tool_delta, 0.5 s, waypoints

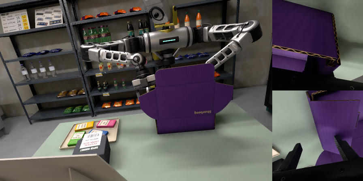R 20 332 693, 14 92 -36, 98 -17 -5, 75. L 279 433 678, -3 89 -45, 100 0 -6, 9. Base. Camera 457, -5 35 93, 99 15 0

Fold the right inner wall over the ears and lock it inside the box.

R518522554517490493501 L501501505500498500498
